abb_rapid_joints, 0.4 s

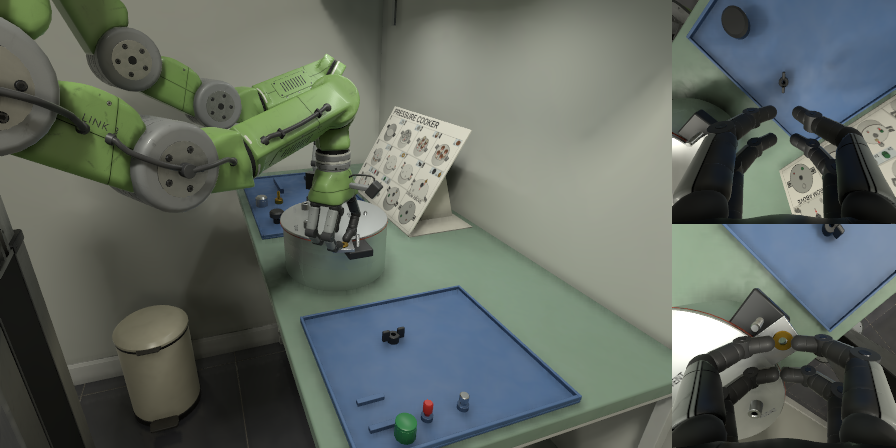R joints -27 -22 66 57 135 127 -55, 429 -22 118, 0 0 -100, -80 -60 0, 15, tips 18 -16 130, 18 15 130, -18 3 127, -18 -13 128. L joints 14 21 26 57 132 131 -22, 579 323 137, 0 0 -100, 77 64 0, 16, tips 19 16 146, 18 -16 146, -18 -16 146, -18 15 147. Torso joints 828. Base. Camera 141 -639 465, 39 83 -41, 90 -43 -1
T_ROB_R: MoveAbsJ [-26.7,-21.6,66.4,56.8,135.0,126.9,-54.9], vmax, fine, tool0;
T_ROB_R: g_MoveTo 15.1;
T_ROB_R: Set_thumb [18.4,-16.2,130.0];
T_ROB_R: Set_index [18.4,14.9,129.9];
T_ROB_R: Set_middle [-18.4,3.0,127.5];
T_ROB_R: Set_ring [-18.4,-13.0,128.0];
T_ROB_L: MoveAbsJ [14.0,20.7,26.4,57.2,132.1,131.3,-22.5], vmax, fine, tool0;
T_ROB_L: g_MoveTo 16.3;
T_ROB_L: Set_thumb [18.5,16.3,146.2];
T_ROB_L: Set_index [18.4,-16.1,146.4];
T_ROB_L: Set_middle [-18.4,-15.6,146.4];
T_ROB_L: Set_ring [-18.4,15.4,146.6];
Set_torso [828.3];
Set_base [0.0,0.0,0.0];

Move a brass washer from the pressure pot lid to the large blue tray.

T_ROB_R: MoveAbsJ [-26.7,-22.8,69.7,56.7,132.7,130.7,-57.2], vmax, fine, tool0;
T_ROB_R: g_MoveTo 0.3;
T_ROB_R: Set_thumb [18.4,-10.1,128.5];
T_ROB_R: Set_index [18.4,7.4,127.1];
T_ROB_R: Set_middle [-18.4,0.0,127.5];
T_ROB_R: Set_ring [-18.4,-9.9,128.0];
T_ROB_L: MoveAbsJ [14.0,20.5,26.7,57.3,131.9,131.6,-22.6], vmax, fine, tool0;
T_ROB_L: g_MoveTo 16.0;
T_ROB_L: Set_thumb [18.5,15.9,146.5];
T_ROB_L: Set_index [18.4,-15.8,146.3];
T_ROB_L: Set_middle [-18.4,-15.8,146.4];
T_ROB_L: Set_ring [-18.4,15.2,146.6];
